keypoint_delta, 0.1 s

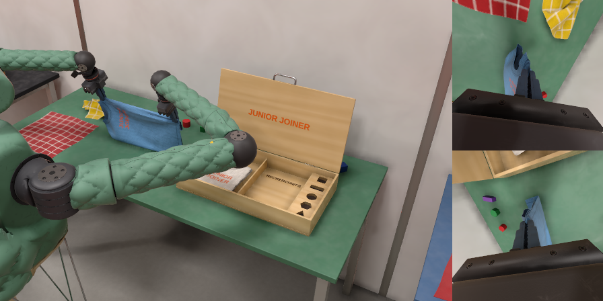R -213 967 1661, 16 95 28, -46 32 -83, 3. L -557 966 1853, 16 95 28, 46 -32 82, 3. Base. Camera 1172, 0 56 83, 100 0 0

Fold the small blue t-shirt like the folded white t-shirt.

R487524478506494512502499505 L487524478506495512502500505 B500500500
